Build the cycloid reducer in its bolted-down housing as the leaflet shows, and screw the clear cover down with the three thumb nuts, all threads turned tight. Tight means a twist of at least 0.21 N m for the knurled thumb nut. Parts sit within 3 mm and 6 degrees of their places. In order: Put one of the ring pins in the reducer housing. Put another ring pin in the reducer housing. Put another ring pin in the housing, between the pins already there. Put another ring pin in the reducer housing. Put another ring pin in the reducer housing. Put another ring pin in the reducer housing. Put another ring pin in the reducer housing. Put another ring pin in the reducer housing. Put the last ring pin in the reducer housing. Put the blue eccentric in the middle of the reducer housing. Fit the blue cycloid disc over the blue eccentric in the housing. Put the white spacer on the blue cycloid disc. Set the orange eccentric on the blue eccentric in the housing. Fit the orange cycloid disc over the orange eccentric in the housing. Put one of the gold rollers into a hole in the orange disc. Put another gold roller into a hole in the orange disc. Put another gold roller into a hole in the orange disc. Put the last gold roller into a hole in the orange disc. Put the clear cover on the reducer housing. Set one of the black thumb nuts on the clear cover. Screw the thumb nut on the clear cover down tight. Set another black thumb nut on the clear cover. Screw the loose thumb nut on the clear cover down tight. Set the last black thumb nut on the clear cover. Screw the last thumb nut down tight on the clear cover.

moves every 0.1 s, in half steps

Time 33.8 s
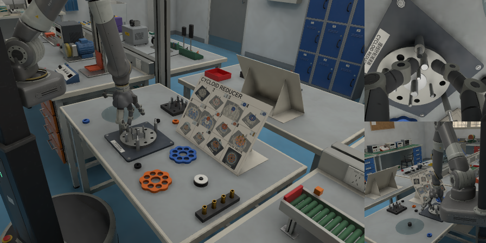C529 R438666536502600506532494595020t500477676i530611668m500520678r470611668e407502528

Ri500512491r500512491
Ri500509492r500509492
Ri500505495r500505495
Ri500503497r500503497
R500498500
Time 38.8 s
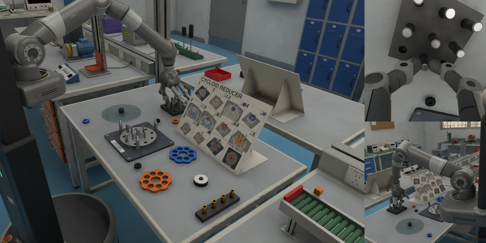C529 R487668604504600497582495443009t500481676i530622659m500514678r470622659e405540592

Rt500511495i500492506r500492506
Rt500512495i500492506m500483492r500492506
Ri500492506r500492506
Ri500492505r500492505
Ri500492505r500492505
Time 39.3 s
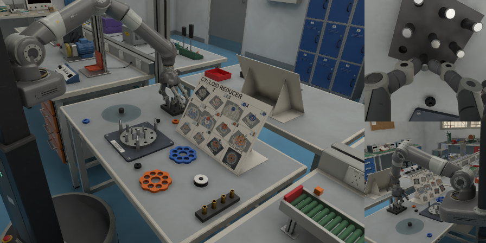C529 R487668604504600497582495443008t500482675i530609668m500514678r470609668e406540592

Ri500492505r500492505
R500498500i500492505r500492505
R500490500i500492505r500492505
R500476500i500492504r500492504
R500456500
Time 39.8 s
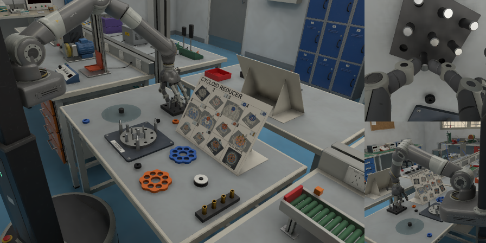C529 R487664604504600497582495443008t500482675i530598675m500514678r470598675e405539591

R500438500
R499424498i500498501r500498501
R493420493500498500500
R483432475500494500500
R472450456500492500500
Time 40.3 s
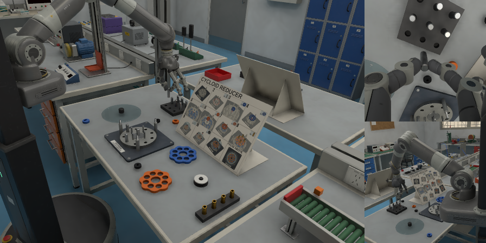C529 R484645600505600498583495445008t500482675i530595676m500514678r470595676e399526587

R457472432498488501500
R445486414498482501500
R434496402500480503500
R430498393500478503500
R429500391498478501500
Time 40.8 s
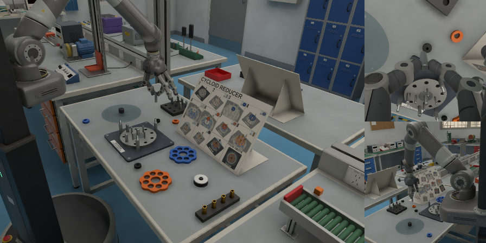C529 R468642575505600499592495461008t500482675i530595676m500514678r470595676e392508574

R429500391498478501500
R429500391498480501500
R429498391498480501500
R430498393498478501500
R431500395498478501500
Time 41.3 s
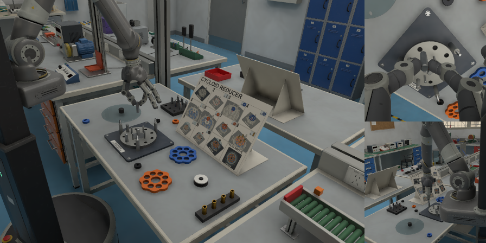C529 R449642545506600500598494481008t500482675i530595676m500514678r470595676e386495554

R436500401500480503500
R442500411500484503500
R456506433498488501500
R470514457498492501500
R486532476498496501500
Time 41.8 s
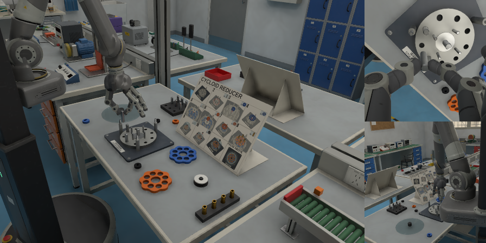C529 R436645526505600501600495494008t500482675i530595676m500514678r470595676e384490540

R496548491
R500560497
R500560500
R500546500
R500528500
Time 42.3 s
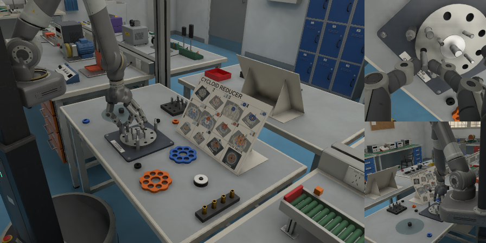C529 R436659525505600500600495494008t500482675i530595676m500514678r470595676e399497538

hold
R498502501
hold
hold
hold
R502502499504500499500
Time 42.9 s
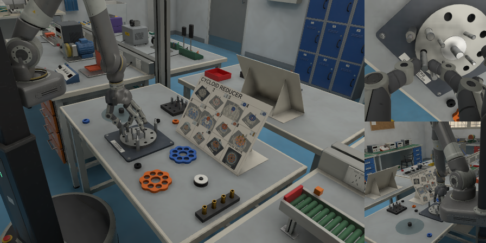C529 R436660525505600500600495494008t500482675i530595676m500514678r470595676e400498537

R502506496506500498500
R504508495504500499500
R502508499
R500508503
R498508501
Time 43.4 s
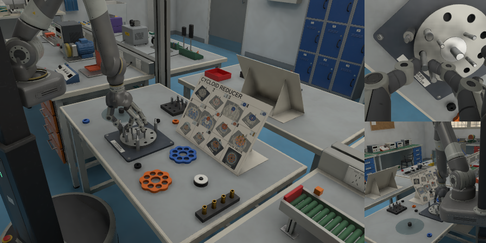C529 R437662525505600503600495494008t500482675i530595676m500514678r470595676e403499532

R499508498
R500508500
R500510500
R500510500
R500508500
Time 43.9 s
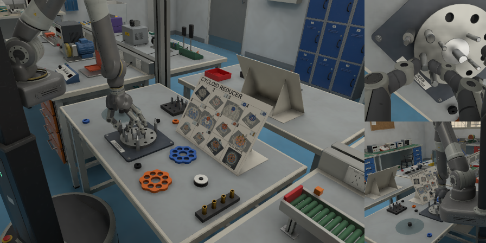C529 R436665525505600503600495494008t500482675i530595676m500514678r470595676e405501530

R500508500t500509497m500487495
Rt500503499m500495498
Rt500499500m500501500
Rt500498500m500502500
Rt500496500m500503500
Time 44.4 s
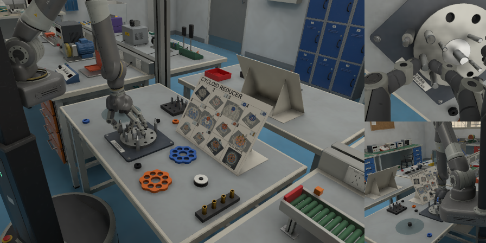C529 R436666525505600503600495494012t500481676i530595676m500516679r470595676e406502530

Rt500496500m500503500
hold
Rt500499500i500510495m500503500r500510495
hold
Ri500517490r500517490
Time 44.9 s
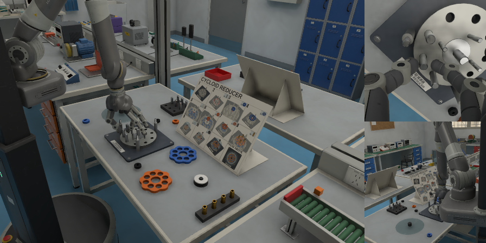C529 R436666525506600503600495494019t500477676i530602673m500520679r470602673e406502530

Ri500516490r500516490
Ri500515489r500515489
Ri500511491r500511491
Rt500499500
Ri500507494r500507494
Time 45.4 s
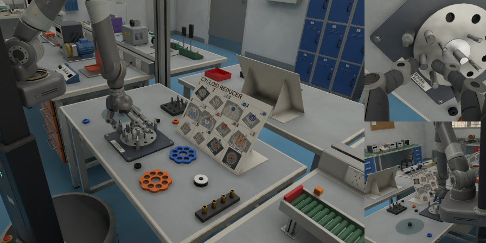C529 R436666525506600503600495494020t500477676i530618663m500520679r470618663e406502530

hold
R500492500
R500478500i500504496r500504496e479486519
R498460501e460474530
R501446502t500499500i500503497m500502499r500503497e447468532
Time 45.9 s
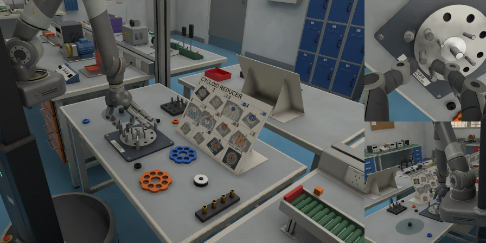C529 R436659525506600503600495494021t500476676i530621660m500520678r470621660e401499533

R501446504i500503497r500503497e447470530
R505456511m500502500e458478527
R513474530e476492532
R522490553e491504543
R535498578498502501500i500503497r500503497
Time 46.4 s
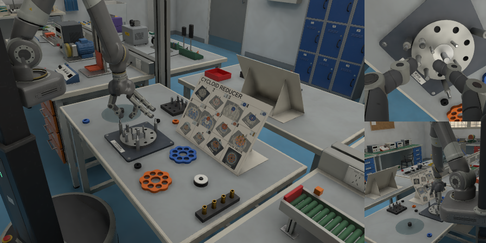C529 R440651534506600503600495493024t500476676i530621660m500523678r470621661e392494541

R548500596
R557502606500502500500
R563502607500504500500i500503497r500503497
R570500607
R575500604499502498500i500503497r500503497
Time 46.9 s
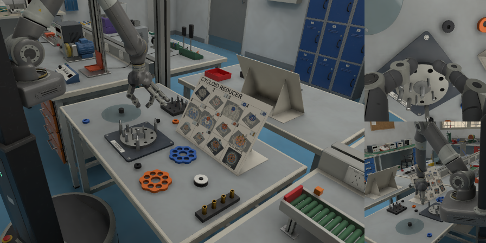C529 R457651563505600502599495490024t500476676i530619662m500523678r470619662e394502561

R582500599499502498500i500503497r500503497
R587500596500502500500i500506494r500503497
R592500589500504500500i500507494r500503497
R596500584
R598498578500502497500i500504497
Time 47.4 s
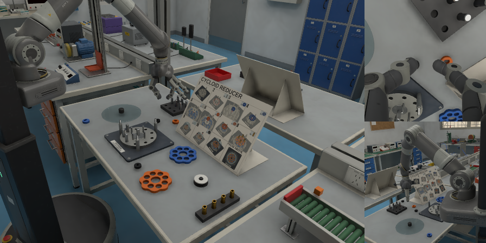C529 R482651588504600500599496488024t500476676i530623658m500523678r470616665e402518577

R598500570500502497500i500503497
R587502558499502498500r500506495
R573506544
R549520529502502499500
R529532514r500505496
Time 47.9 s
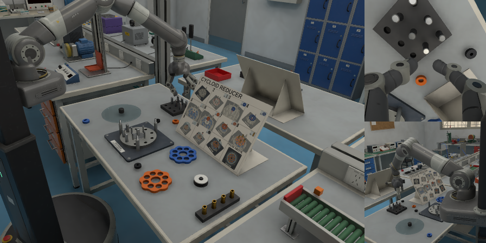C529 R501654601504600498599496486024t500476676i530625657m500523678r470618663e413536582

R513532505r500505496
R504522502r500505496
R499512498r500504496
hold
hold
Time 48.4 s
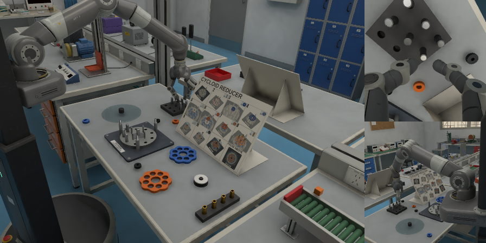C529 R502659602505600499599495486024t500476676i530625656m500523678r470624658e415540583

hold
R500504500
R500510500
R499518498
R499526498
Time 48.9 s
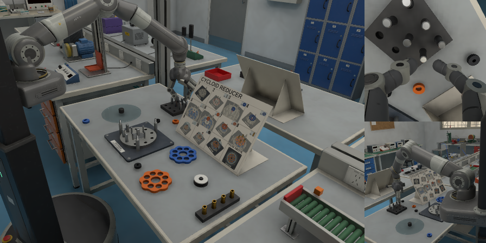C529 R501662601505600499599495486024t500476676i530625656m500523678r470624657e415541583

R500530500
R501528502500500497500
R500522500
R497514500
hold
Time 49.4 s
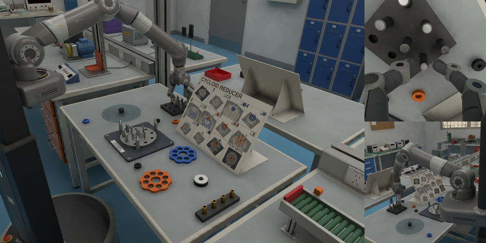C529 R502668601506600499599494486024t500476676i530625656m500523678r470624657e417545583

hold
Rt500504500m500495500
Rt500505500
Rt500505500m500495500
R500500500t500505500m500494500
